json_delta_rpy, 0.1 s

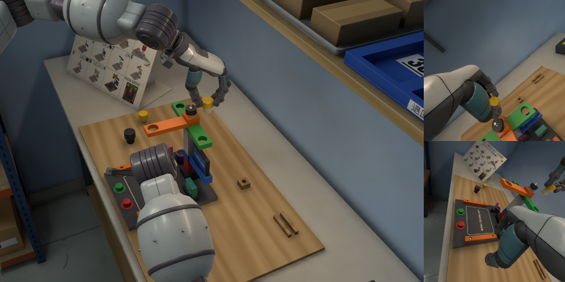R 543 97 147, 0 -1 -100, 58 82 -1, 38, tips 21 18 153, 21 98 154, 9 54 93. L 732 216 327, 4 0 -100, -98 19 -4, 25, tips 22 -34 153, 30 -79 154, 6 -80 154. Base. Camera 268 -699 1057, 35 67 -65, 90 -44 3

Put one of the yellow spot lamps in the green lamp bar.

{"left": {"position": {"x": -11.4, "y": -15.3, "z": -7.7}, "rotation": {"roll": 0.1, "pitch": -0.2, "yaw": -1.3}, "grip": 0.08, "thumb": {"thumb_x": 0.5, "thumb_y": -1.6, "thumb_z": -0.5}, "index": {"index_x": 0.1, "index_y": 0.9, "index_z": 0.1}, "middle": {"middle_x": -0.6, "middle_y": 1.1, "middle_z": -0.3}}}
